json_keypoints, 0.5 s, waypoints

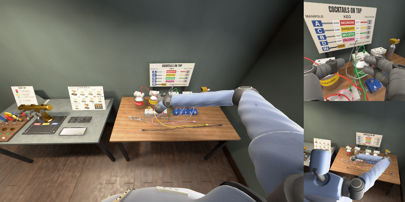R 875 -217 315, 86 -41 -29, -45 -89 -8, 48, tips 0 -37 164, 15 33 163, -15 33 162. Base. Camera 138 -14 970, 72 -5 -70, -8 -100 0
{"arm": {"points": [771.0, -167.1, 349.2, 890.0, -186.5, 317.3, 859.2, -247.0, 312.1], "thumb": [0.0, -37.1, 164.1], "index": [15.2, 33.4, 162.5], "middle": [-15.2, 33.4, 162.4]}, "base": [0.0, 0.0, 0.000]}

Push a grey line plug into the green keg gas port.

{"arm": {"points": [870.8, -179.5, 281.1, 980.4, -233.8, 274.1, 949.8, -272.9, 274.0], "thumb": [0.0, -25.8, 158.3], "index": [15.2, 24.4, 160.5], "middle": [-15.2, 24.4, 160.4]}, "base": [0.0, 0.0, -0.001]}
